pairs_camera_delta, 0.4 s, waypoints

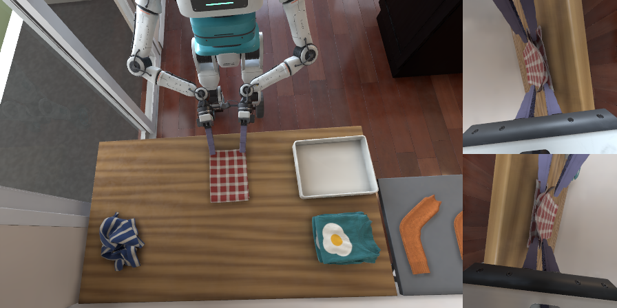R -84 -9 1131, 17 98 8, -1 8 -100, 11. L 51 -19 1124, -5 99 8, 10 -8 99, 22. Base. Camera 1899, -7 -30 -95

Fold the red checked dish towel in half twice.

R: position x=-2 y=-27 z=+5 grip=+11 | L: position x=-1 y=-26 z=+6
